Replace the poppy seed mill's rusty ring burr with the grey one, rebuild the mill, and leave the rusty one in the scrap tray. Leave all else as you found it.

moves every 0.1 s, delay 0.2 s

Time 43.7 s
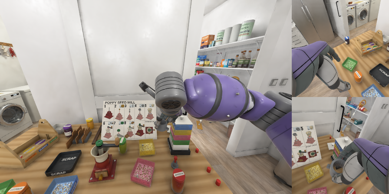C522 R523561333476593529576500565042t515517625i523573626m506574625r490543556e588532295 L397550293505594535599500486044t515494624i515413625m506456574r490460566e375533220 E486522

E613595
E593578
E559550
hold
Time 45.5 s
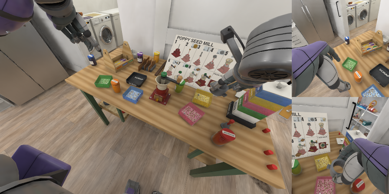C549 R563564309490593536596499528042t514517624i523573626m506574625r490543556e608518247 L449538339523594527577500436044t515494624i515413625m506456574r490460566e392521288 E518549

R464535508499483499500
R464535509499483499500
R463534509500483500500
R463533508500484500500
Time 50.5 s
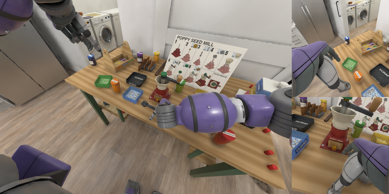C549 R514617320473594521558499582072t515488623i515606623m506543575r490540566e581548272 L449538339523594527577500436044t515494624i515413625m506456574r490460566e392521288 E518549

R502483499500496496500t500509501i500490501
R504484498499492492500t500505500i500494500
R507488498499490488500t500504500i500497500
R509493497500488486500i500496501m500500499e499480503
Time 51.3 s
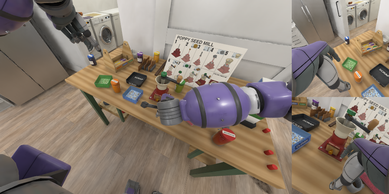C549 R518609318490598517540488591049t515502625i515589626m506543574r490540566e582537274 L449538339523594527577500436044t515494624i515413625m506456574r490460566e392521288 E518549

R506499498499488485500
R505500497499487485500
R506500497499487486500 L500501500
R506500497499487486500
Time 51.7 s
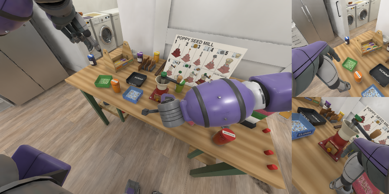C549 R522608317508599515519484597051t515502625i515592625m506543574r490540566e580531275 L449538339523594527577500436044t515494624i515413625m506456574r490460566e392521288 E518549

R506500497500488486500
R506500496500488486500e498499501
R506500497499487486500e500499500
R506501496499487486500e500500500
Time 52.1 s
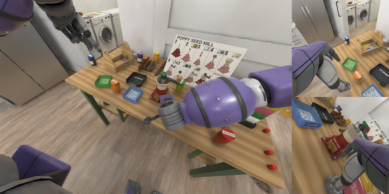C549 R525608315526595517496483598052t515501625i515593625m506543575r490540566e578527276 L449538339523594527577500436044t515494624i515413625m506456574r490460566e392521288 E518549

R507500496500487485500e502502499
R508501495499488485500e500500500
R509501495499488486500e501497499
R510502495499487486500e505502497
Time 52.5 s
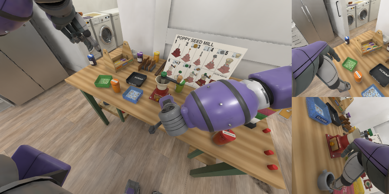C549 R528608314542588523474487596052t515501625i515593625m506543575r490540566e578527276 L449538339523594527577500436044t515494624i515413625m506456574r490460566e392521288 E518549

R510504495500488487500e506505497
R509507495500490488500e503507499
R505507497500493491500e503509499
R502508499499496495500e503511499
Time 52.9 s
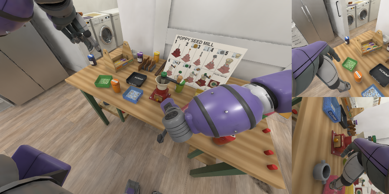C549 R533609312554578531455496589052t515501625i515593625m506543575r490540566e580528275 L449538339523594527577500436044t515494624i515413625m506456574r490460566e392521288 E518549

hold
R500502500
hold
hold
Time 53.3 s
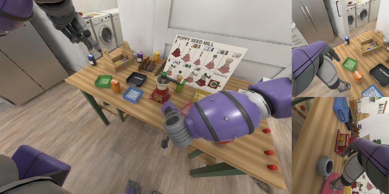C549 R535611311559573535448501586052t515501625i515593625m506543575r490540566e581531275 L449538339523594527577500436044t515494624i515413625m506456574r490460566e392521288 E518549

R500505499t500502500i500496500
R501510499t500504500i500494500e504515497
R501517500t500504500i500494500e507525494
R502520500t500504500i500494500e507528493
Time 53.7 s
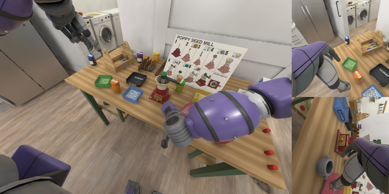C549 R535612311559573535449501586050t515502625i515590625m506543575r490540566e581534274 L449538339523594527577500436044t515494624i515413625m506456574r490460566e392521288 E518549

R501518499t500504500i500494500e505524494
R500513499t500504500i500494500e503517496
R500507500t500504500i500494500e501509498
Rt500503500i500495500
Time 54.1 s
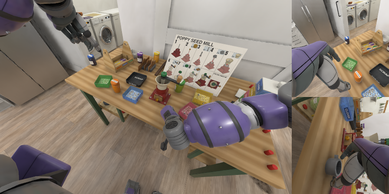C549 R535619311559573534449501586042t515507625i515583625m506543575r490540566e583542272 L449538339523594527577500436044t515494624i515413625m506456574r490460566e392521288 E518549

Rt500503500i500495500
Rt500504500i500495500
Rt500504500i500501500
Rt500504500i500502500
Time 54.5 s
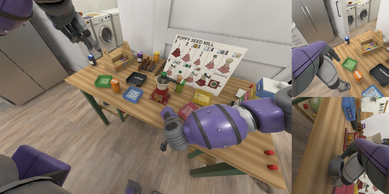C549 R535621311559573535449500586035t515511625i515577625m506543575r490540566e584544272 L449538339523594527577500436044t515494624i515413625m506456574r490460566e392521288 E518549

Rt500504500
Rt500505500
Rt500506499i500494499m500500499
Rt501516497i501483497m500500497r500500497
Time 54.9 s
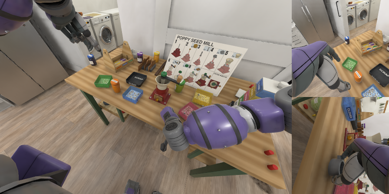C549 R535621311559573535449500586031t515515625i515578625m506543575r490540566e584544272 L449538339523594527577500436044t515494624i515413625m506456574r490460566e392521288 E518549

Rt502525494i503474494
Rt502527493i503473493m500500497r500500497
R500499500t502528493i504471493m500500497r500500497
R500493500m500500497r500500497
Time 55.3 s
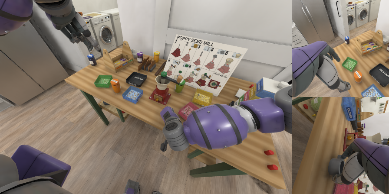C549 R535621311559573535449500586026t515518624i515575625m506543572r490540563e584544272 L449538339523594527577500436044t515494624i515413625m506456574r490460566e392521288 E518549

R500487500i504471492m501500497r500500497
R499484501500501504500t502529492m501500497r500500497
R497484502499504508500
R496487503497506512500m500500497r500501497
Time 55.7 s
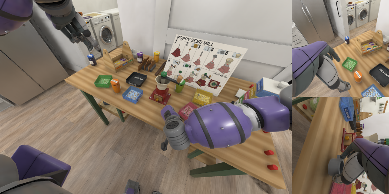C549 R535618311558574535449500586026t515518624i517575626m506544568r490540560e584543272 L449538339523594527577500436044t515494624i515413625m506456574r490460566e392521288 E518549

R493492504497507515500e510496493
R492495504497507517500e510499493
R493496504497508517500m500501498r500501499e510502492
R494498504496508517500
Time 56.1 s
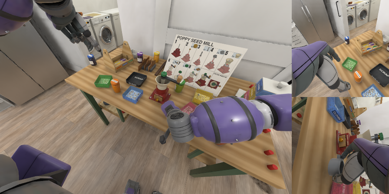C549 R532614312546585528457494590026t515518624i517575626m507544565r490541557e589541269 L449538339523594527577500436044t515494624i515413625m506456574r490460566e392521288 E518549

R495497505497508517500
R495499504497507517500
R496499503496507517500
R496499503496508517500
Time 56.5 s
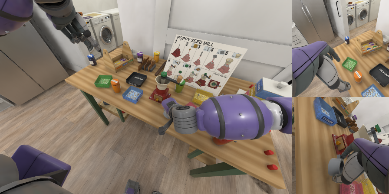C549 R529613314526595518470490595027t515518624i517575626m507545563r490542556e593542265 L449538339523594527577500436044t515494624i515413625m506456574r490460566e392521288 E518549

R496499503497508517500e509506490
R496499503497508517500e509505490
R496499503497508517500t504529492r500501500
R497499503497507517500
